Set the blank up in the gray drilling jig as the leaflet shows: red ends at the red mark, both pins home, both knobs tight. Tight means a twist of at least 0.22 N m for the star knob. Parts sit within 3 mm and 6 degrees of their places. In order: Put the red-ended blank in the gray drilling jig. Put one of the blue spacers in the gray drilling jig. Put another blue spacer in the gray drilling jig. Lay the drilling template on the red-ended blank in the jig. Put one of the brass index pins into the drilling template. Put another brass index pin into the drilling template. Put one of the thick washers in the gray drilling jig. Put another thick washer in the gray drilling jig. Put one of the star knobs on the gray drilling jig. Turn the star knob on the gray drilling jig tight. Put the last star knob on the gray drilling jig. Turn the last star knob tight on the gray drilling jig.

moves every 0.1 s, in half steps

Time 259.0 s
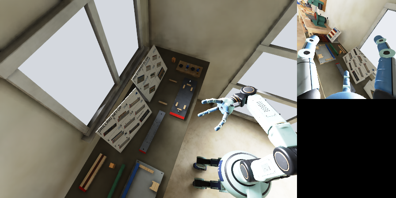C562 R570684324409507459460511591142t500418647i571541647m429541647e633655267

hold
B502501499
B506505497
B512510494
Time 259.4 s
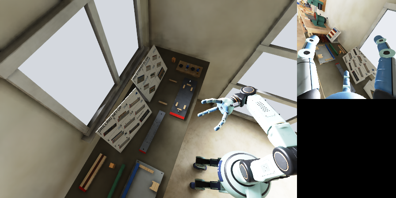C562 R569684324409507460461511591142t500418647i571541647m429541647e632655266

B518515491
B524519488
B529523486
B534527484
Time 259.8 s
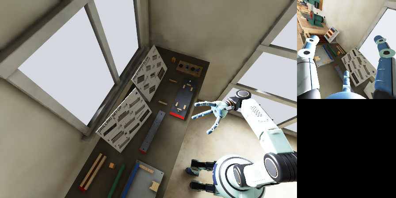C562 R559684320407507463464511593142t500418647i571541647m429541647e621655261

B538530482
B541532480
B543534479
B545536478
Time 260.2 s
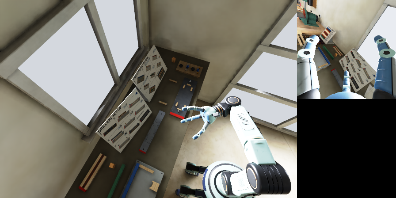C562 R542684314405507469470511595142t500418647i571541647m429541647e601655252

B546536478
B546536478
B544535479
B542533479
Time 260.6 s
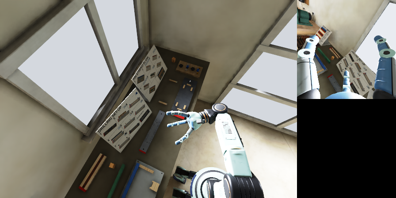C562 R523684309403507475476511596142t500418647i571541647m429541647e577655243

B541532480
B538530482
B533526484
B529523486
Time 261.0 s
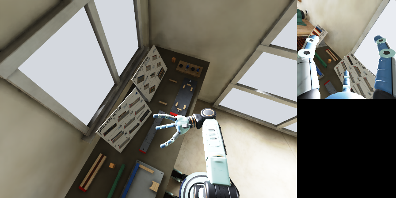C562 R507684306402507481481511598142t500418647i571541647m429541647e557655236

B523519488
B518514491
B512510494
B506505497
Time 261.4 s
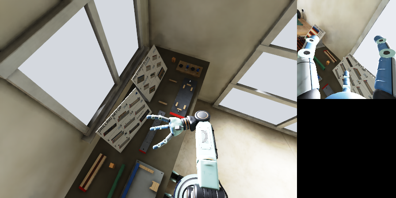C562 R500684305402507483484511598142t500418647i571541647m429541647e547655234

hold
hold
hold
hold
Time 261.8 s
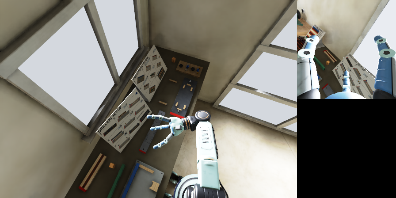C562 R501684305402507483484511598142t500418647i571541647m429541647e547655234

R496504500499498497500t500501500i499500500m501500500
R479520501496488489500t500512500i490494500m510494500
R459540502493478477500
R437562503492466465500t500510499i491495499m509495499
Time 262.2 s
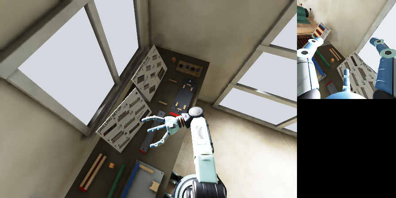C562 R494691305406518471474517595125t500429647i561535647m439535647e547656238

R420578499495460455500t500507499i491495499m509495499
R414588498499458451500t500506500i490495500m510495500
R416590495505458453500t500505500i490494500m510494500
R415592492511460454500t500506500i495497500m505497500
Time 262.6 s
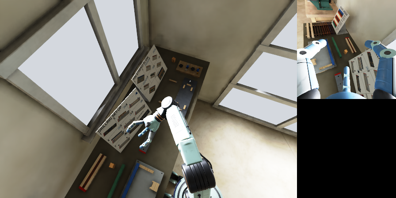C562 R476711303432547444453530583103t500437647i550529647m450529647e542660254

R414590490515462456500t500507500i496497500m504497500
R413586487519464460500t500508500
R410586483524466465500t500505501i488493500m512493500
R406584479529468467500t500501500i499499500m501499500
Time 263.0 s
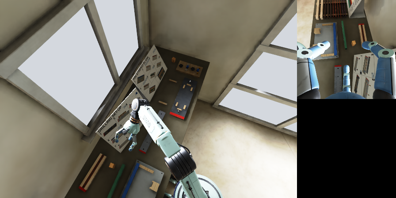C562 R458731300466572439441534573087t500445647i543525647m457525647e528669266

R405580476531468473500t500501500i496498500m504498500
R402574473533470478500i504503500m496503500
R400572467534472481500
R401566461536474486500
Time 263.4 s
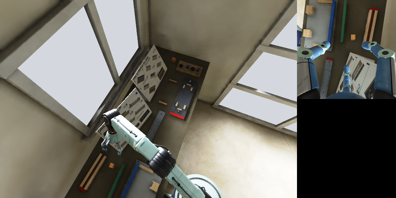C562 R437747294492589454430528566091t500446647i546527647m454527647e510680268

R403564457536476491500
R405564454534478494500
R402568450532478498500
R405568448530478501500
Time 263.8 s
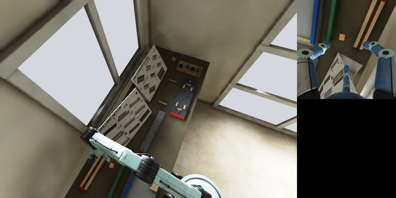C562 R416762284503597477420516558092t500446647i546527647m454527647e493692262

R411568446528480502500
R418570445524484505500
R423574447523486507500
R437572456519488507500
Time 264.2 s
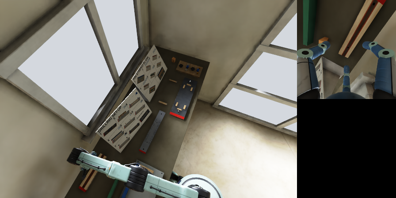C562 R398777273502600495413504549092t500446647i546527647m454527647e481705253

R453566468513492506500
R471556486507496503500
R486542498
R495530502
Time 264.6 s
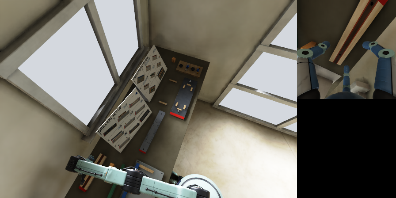C562 R392789270501600500412501547092t500446647i546527647m454527647e475714249

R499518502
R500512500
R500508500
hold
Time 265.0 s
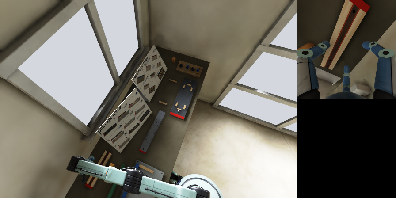C562 R392791270500600500412500547092t500446647i546527647m454527647e475715250

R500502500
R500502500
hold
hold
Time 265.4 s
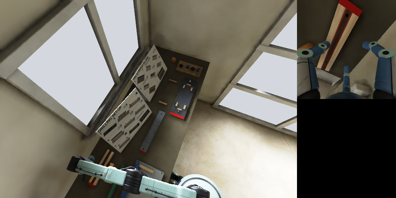C562 R392791270500600500412500547092t500446647i546527647m454527647e475715250

R519502507500498500500
R537504511500496500500
R542506514499496502500
R539514512499496502500
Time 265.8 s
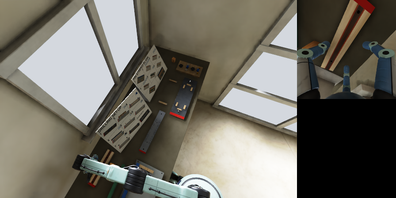C562 R399793273499600500411500545092t500446647i546527647m454527647e479707251

R522530506500496500500
R505544503
R500546500
R500536500
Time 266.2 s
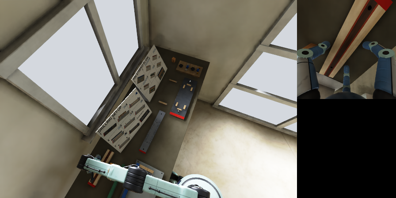C562 R401801273500600500410500543092t500446647i546527647m454527647e479707251

R500522500
R500512500
hold
hold
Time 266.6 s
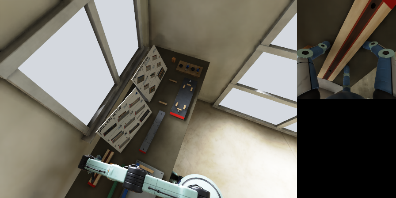C562 R401804273500600500410500543092t500446647i546527647m454527647e478709252

Rt500505500i496497500m504497500
hold
Rt500505500i496497500m504497500
Rt500505500i496498500m504498500
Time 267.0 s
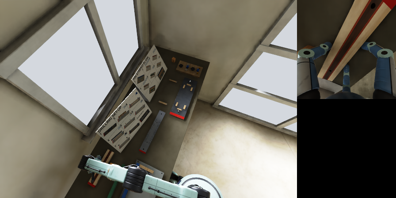C562 R401804273500600500410500543082t500451647i542524647m458524647e478709252

Rt500505500i496498500m504498500
Rt500499500i496498500m504498500
Rt500498500i496497500m504497500
Ri496497500m504497500
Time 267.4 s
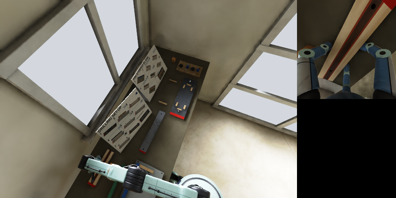C562 R401804273500600500410500543076t500451647i538522647m462522647e479709252

Ri496497500m504497500
Ri496497500m505497500
Ri495497500m500500499
Ri495497500m499501500
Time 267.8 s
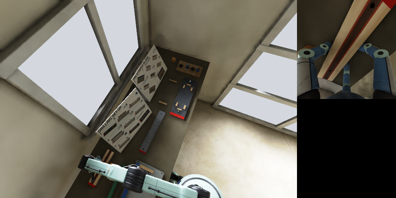C562 R401804273500600500410500543071t500450647i534520647m465521647e478709252

Ri495497500
Ri495496500
Ri495496500
Ri495496500
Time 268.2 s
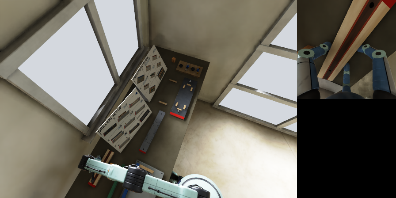C562 R401804273500600500410500544069t500450647i529519648m464521647e478709252

Rt500503499i497496498m503498499
Rt500510499i490492496m511493497
Rt500516498i484488493m518489495
Rt500518497i483487492m517490494
Rt500521497i486486494m512489496
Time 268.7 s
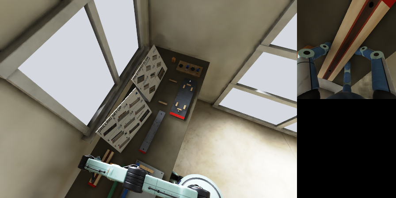C562 R401804273500600500410500544054t500451646i520517644m476518644e478709252

Rt500521496i492486496m506490498
Rt500520497i496485497m502489499
Ri497484496m501488498
hold
R502496501i498483496m501487498
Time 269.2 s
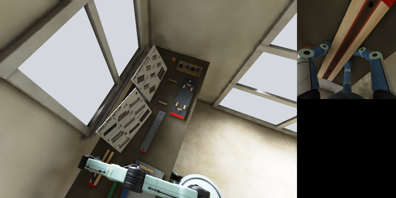C562 R401804273500600500410500543052t500450647i518516644m478517644e478709252

R500472500
R500444500i499483496m500488498
R504418500
R511400501t500521496i500483497m498488498
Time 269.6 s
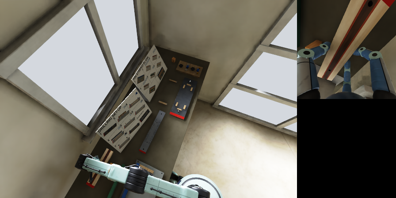C562 R401790273499600500410499543052t500449647i518515644m478516644e481703251

R528398502
R547408505i500484497m497487498
R568432506
R587456509
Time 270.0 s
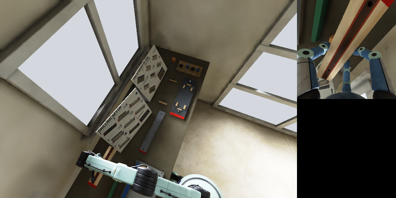C562 R413773274499600500410499543052t500448647i518514645m477514644e491688250

R600480508499498497500
R605494508
R607498509
R607498509
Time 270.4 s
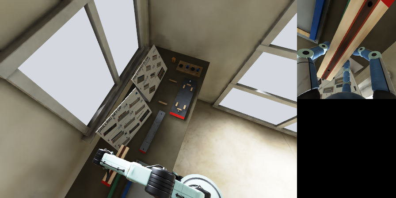C562 R436772276499600500410499543052t500448647i518514645m477514644e507673248

R608498510501498498500
R607498509
R607498509
R607498509
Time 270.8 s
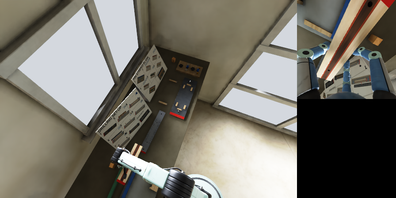C562 R460772278499600501409499542052t500448647i518514645m477514644e523663244

R607498509
R605498508499498497500
R598500508
R587502509
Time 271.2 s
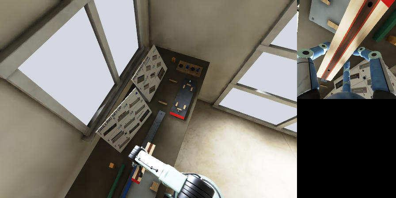C562 R482772280499600500409499541052t500448647i518514645m477514644e537658239

R564504506
R542506505
R519504502
R504500500
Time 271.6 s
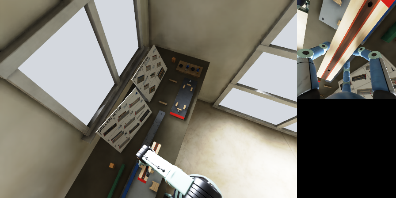C562 R490773281500600500409500541052t500448647i518514645m477514644e542656236

R500500500
hold
hold
hold
B500499500
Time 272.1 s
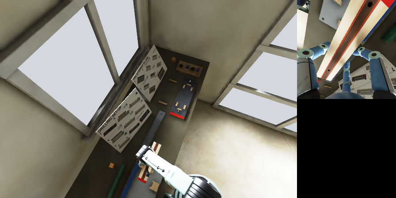C562 R490773281500600501409500541052t500448647i518514645m477514644e542656237

B499498500
B499496500
B499493500
Ri502486497 B498491500
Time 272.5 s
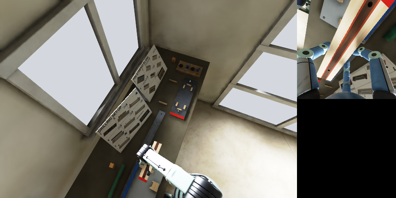C562 R491773282500600501409500541052t500448647i518514645m477514644e543656238

B497489500
B497487500
B497484500
B497482499
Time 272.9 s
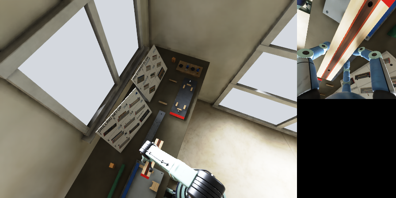C562 R495773287500600501409500541052t500448647i518514644m477514644e546656243

B496481499
B496479500
B495477500
B495475500
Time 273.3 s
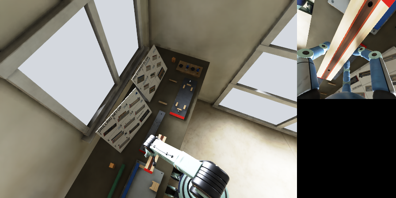C562 R501773295500600501409500541052t500448647i518514644m477514644e551656250

B495472499
B494471499
B494470500
B494469500
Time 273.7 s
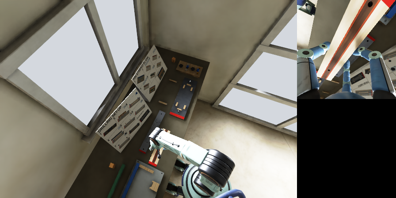C562 R508773306500600501409500541052t500448647i518514644m477514644e559656260

B493467499
B493465499
B493464500
B493464500
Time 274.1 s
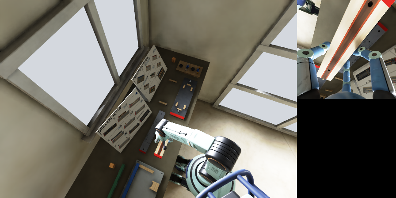C562 R518773319500600501409500541052t500448647i518514644m477514644e568656273

B492463499
B492462499
B492461499
B492461500
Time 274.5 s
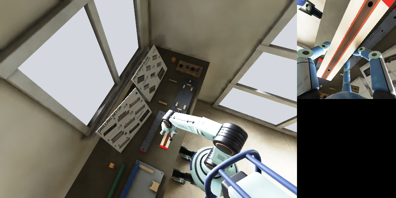C562 R528773333500600501409500542052t500448647i518514644m477514644e578656286

B492460500
B492460499
B492460499
B492460499
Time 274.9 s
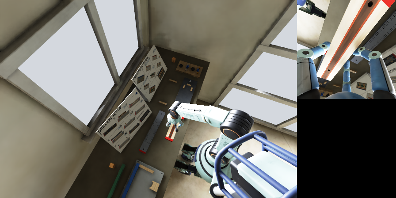C562 R539773347500600501409500542052t500448647i518514644m477514644e589656301

B492460499
B492460500
B492460500
B492460499
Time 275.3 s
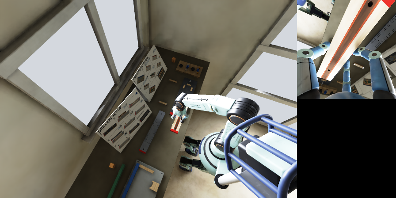C562 R549773362500600501409500542052t500448647i518514644m477514644e599656315

B492461499
B493462499
B493463500
B493464500
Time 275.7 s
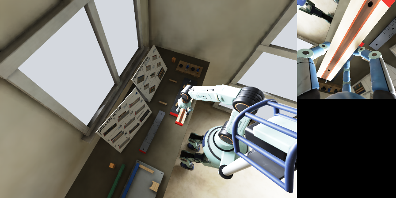C562 R559773375500600500409500542052t500448647i518514644m477514644e609656329

B493464499
B493465499
B493468500
B493469500
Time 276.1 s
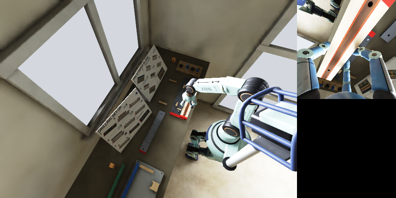C562 R568773388500600500409500542052t500448647i518514644m477514644e619656341

B494471499
B495472499
B495474500
B495475500
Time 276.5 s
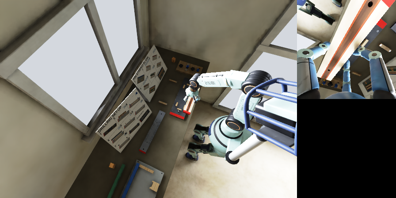C562 R576773398500600500409500542052t500448647i518514644m477514644e626656352

B495477500
B496478499
B496481499
B496483500
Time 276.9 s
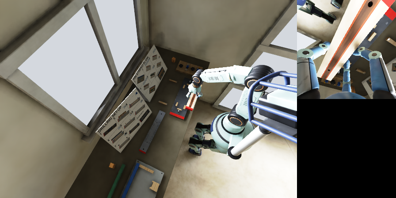C562 R581773405500600500410500543052t500448647i518514644m477514644e632656359

B497485500
B498487500
B498490500
B498492500
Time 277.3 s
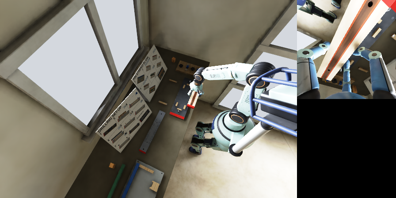C562 R585773409500600500410500543052t500448647i518514644m477514644e635656364

B499494500
B499496500
hold
hold
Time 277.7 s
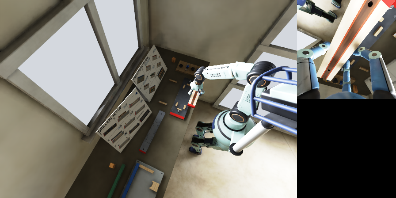C562 R586773410500600500410500543052t500448647i518514644m477514644e637656365

hold
hold
hold
R495502496
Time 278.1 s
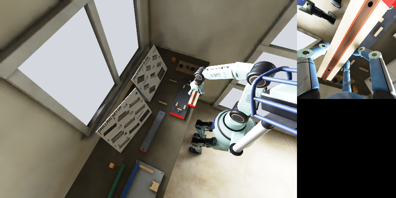C562 R585773410500600501410500543052t500448647i518514644m477514644e636656365

R490510493
R492528494
R495542496
R498542499499498502500
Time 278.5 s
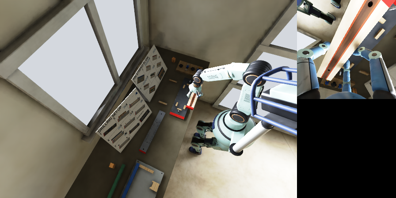C562 R584780409500600500409500542052t500448647i518514644m477514644e633658368

R500532500
R500522500
R501516498
R500508500
